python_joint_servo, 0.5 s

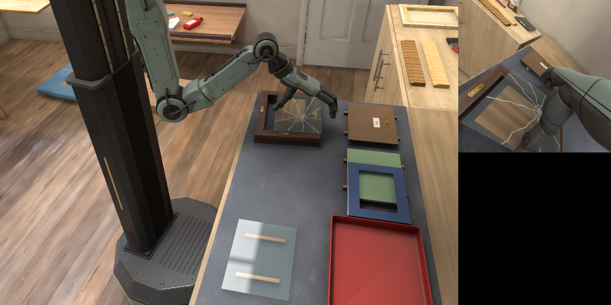R joints -26 -2 130 -9 -90 8, 484 178 59, 3 -3 -100, 97 25 2, 115, tips 19 -35 134, 28 146 135, 6 146 136, -16 147 131. Torso joints 714. Base. Camera 691 -870 831, -31 68 -67, 92 38 -4
arm.servo_j([-0.449, -0.041, 2.265, -0.152, -1.575, 0.135])
arm.gripper.move(0.115)
arm.move_thumb(0.019, -0.035, 0.134)
arm.move_index(0.028, 0.146, 0.135)
arm.move_middle(0.006, 0.146, 0.136)
arm.move_ring(-0.016, 0.147, 0.131)
torso.move(0.714)
base.move(0.000, 0.000, 0.000)

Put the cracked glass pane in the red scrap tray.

arm.servo_j([-0.462, -0.091, 2.274, -0.155, -1.537, 0.145])
arm.move_thumb(0.019, -0.034, 0.135)
